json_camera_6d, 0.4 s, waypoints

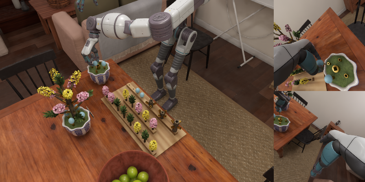R -378 -665 1570, 1 65 76, -75 51 -42, 119, tips 21 -14 152, 30 130 154, 6 130 155. L -287 -193 1344, 27 69 67, 62 -66 43, 14, tips 21 -32 153, 24 -78 155, 9 -54 84. Base. Camera 1866, -1 -65 -76
{"right": {"position": [-0.378, -0.665, 1.570], "rotation": [0.659, 0.567, -0.495, -0.752, 0.506, -0.422], "gripper": 0.119, "thumb": [0.021, -0.014, 0.152], "index": [0.030, 0.130, 0.154], "middle": [0.006, 0.130, 0.155]}, "left": {"position": [-0.287, -0.193, 1.344], "rotation": [-0.739, -0.300, 0.603, 0.619, -0.656, 0.432], "gripper": 0.014, "thumb": [0.021, -0.032, 0.153], "index": [0.024, -0.078, 0.155], "middle": [0.009, -0.054, 0.084]}, "base": [0.000, 0.000, 0.000]}

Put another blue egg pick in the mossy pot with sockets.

{"right": {"position": [-0.377, -0.665, 1.569], "rotation": [0.659, 0.566, -0.495, -0.752, 0.506, -0.422], "gripper": 0.119, "thumb": [0.021, -0.014, 0.152], "index": [0.030, 0.130, 0.154], "middle": [0.006, 0.130, 0.155]}, "left": {"position": [-0.291, -0.189, 1.350], "rotation": [-0.745, -0.301, 0.596, 0.615, -0.656, 0.438], "gripper": 0.000, "thumb": [0.022, -0.038, 0.152], "index": [0.024, -0.073, 0.154], "middle": [0.009, -0.054, 0.084]}, "base": [0.000, 0.000, 0.000]}
